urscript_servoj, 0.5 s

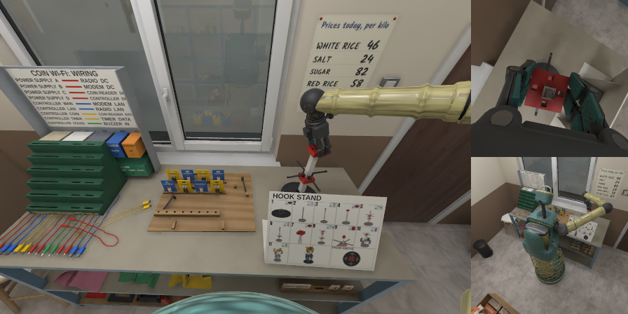R joints 125 48 54 107 -90 -90 130, 742 -351 334, 9 -40 -91, -98 -20 -1, 57. Torso joints 658. Base. Camera 136 1 772, 78 1 -63, 1 -100 0
servoj([2.1741, 0.8370, 0.9386, 1.8614, -1.5721, -1.5780, 2.2670])
rq_move(125)
set_torso([0.658])
set_base([0.000, 0.000, 0.0000])

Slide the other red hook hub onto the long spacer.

servoj([2.1724, 0.8369, 0.9380, 1.8608, -1.5715, -1.5752, 2.2668])
rq_move(86)
set_base([0.000, 0.000, 0.0002])
